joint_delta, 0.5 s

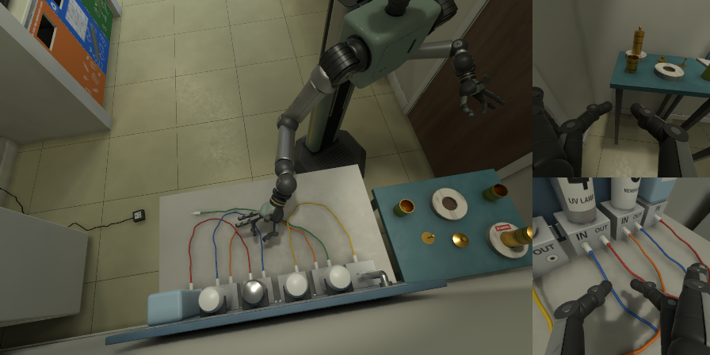R joints -16 24 48 109 -6 -67 117, 362 -770 96, 32 -73 -60, -85 -51 17, 26, tips 0 -23 145, 23 95 135, 0 21 147, -23 102 129. L joints -25 5 47 137 -68 -14 129, 434 317 131, 89 -31 -34, -34 -94 -2, 26, tips 0 23 145, 23 -102 129, 0 -21 147, -23 -100 132. Torso joints 751. Base. Camera 576 -814 1138, -36 17 -92, 53 84 -5

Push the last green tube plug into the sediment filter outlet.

R390613448413789396627501t500500500i500504496m500500499r500500500 L500499500500500500498500i500500500m500500500r500497497 B500500500
